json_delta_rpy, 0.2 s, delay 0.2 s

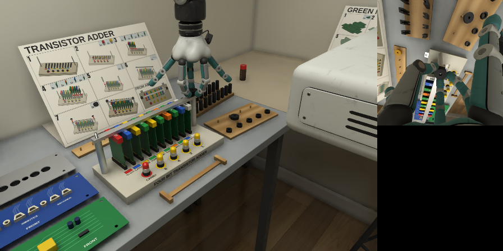R 551 -4 138, 0 0 -100, -79 62 0, 24, tips 0 -19 147, 109 -35 133, 13 16 147, -12 16 146, -111 -36 131. Base. Camera 29 490 441, 64 -58 -50, -69 -72 -4

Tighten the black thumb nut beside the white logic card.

{"arm": {"rotation": {"roll": 0.0, "pitch": 0.0, "yaw": -22.7}, "grip": 0.03, "thumb": {"thumb_x": 0.0, "thumb_y": 11.4, "thumb_z": -8.7}, "index": {"index_x": -6.1, "index_y": 2.0, "index_z": 4.6}, "middle": {"middle_x": -6.6, "middle_y": -8.9, "middle_z": -7.1}, "ring": {"ring_x": 6.6, "ring_y": -8.5, "ring_z": -7.3}, "little": {"little_x": 5.5, "little_y": 1.8, "little_z": 5.4}}}
